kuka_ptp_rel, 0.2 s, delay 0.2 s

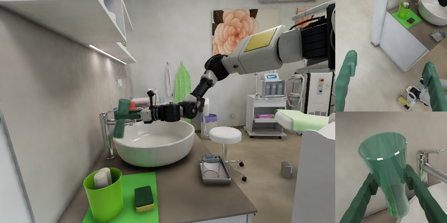R joints 106 61 -122 88 44 -48 -95, 775 -583 1046, 94 -34 -3, -34 -94 0, 44. L joints 117 123 -53 130 -60 54 -94, 323 458 1273, 51 -64 -58, -74 -67 9, 124. Torso joints 458. Camera 627 198 1220, -9 -97 -22, -99 11 -7

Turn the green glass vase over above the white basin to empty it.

R: PTP_REL {A1 -5.48, A2 1.96, A3 2.23, A4 -2.09, A5 3.03, A6 3.98, A7 -0.18}
R: GRIP(33.0)
L: PTP_REL {A1 -0.01, A2 0.02, A3 -0.32, A4 0.09, A5 0.08, A6 -0.18, A7 -0.10}
SET_torso({t1 1.4})
